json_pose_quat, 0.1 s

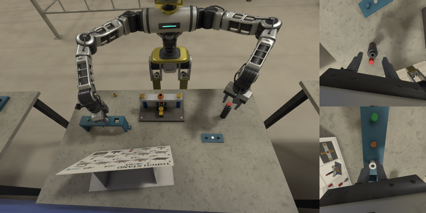R 558 -350 114, 0 0 -100, -97 -25 0, 20. L 473 324 138, 0 0 -100, -65 -76 0, 57. Base. Camera 915 9 800, -54 -8 -84, -4 100 -7
{"right": {"position": [0.558, -0.350, 0.114], "rotation": [0.002, -0.791, 0.612, 0.001], "gripper": 0.020}, "left": {"position": [0.473, 0.324, 0.138], "rotation": [0.002, 0.939, -0.344, 0.001], "gripper": 0.057}, "base": [0.000, 0.000, 0.000]}

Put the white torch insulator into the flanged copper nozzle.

{"right": {"position": [0.558, -0.350, 0.122], "gripper": 0.000}, "left": {"position": [0.474, 0.324, 0.138]}}
